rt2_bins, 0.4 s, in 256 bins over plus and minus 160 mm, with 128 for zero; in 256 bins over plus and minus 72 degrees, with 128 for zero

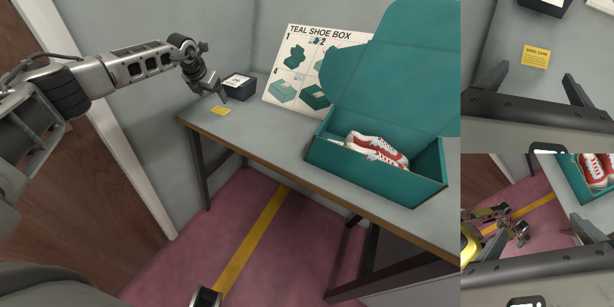R 267 -288 1052, 31 44 -84, 82 -58 0, 110. L 675 262 908, 51 -14 -85, -26 -97 0, 96. Base. Head 17 45. Camera 117 24 1216, 68 21 -71, 29 -96 0

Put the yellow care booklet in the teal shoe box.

0 128 128 128 128 128 128 0 152 124 89 128 128 127 32 128 128 128 128 128
